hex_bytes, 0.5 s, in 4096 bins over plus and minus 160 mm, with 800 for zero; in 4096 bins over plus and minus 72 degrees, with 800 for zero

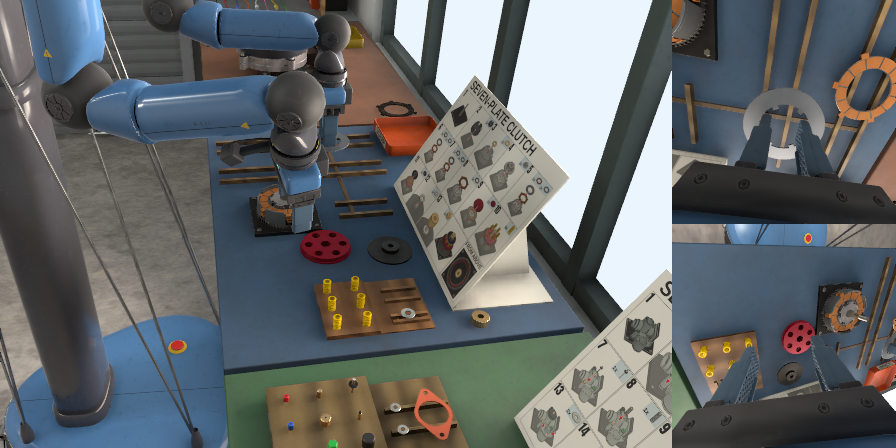R -40 534 815, -2 94 35, -33 -34 88, 63. L 9 615 1216, 0 100 1, -20 0 98, 31. Base. Camera 697, 3 57 82, 100 -4 0

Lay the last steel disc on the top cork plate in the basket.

80080080080080080053BB3633E67C800800800A37800800800
